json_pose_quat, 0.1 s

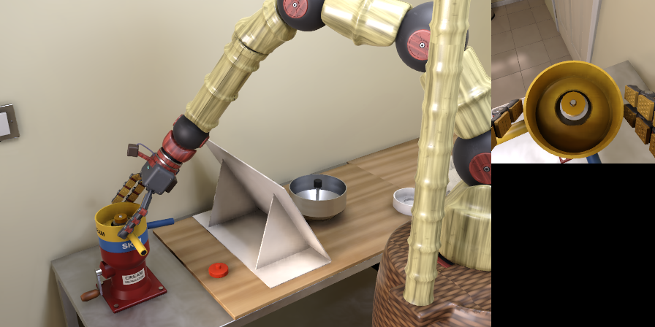R 592 541 982, 14 66 -74, 98 -21 0, 132. Camera -569 737 1656, 82 -37 -43, -43 -90 -3
{"arm": {"position": [0.592, 0.541, 0.982], "rotation": [0.226, -0.726, -0.586, -0.279], "gripper": 0.132}}

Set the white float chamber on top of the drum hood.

{"arm": {"position": [0.593, 0.541, 0.991]}}
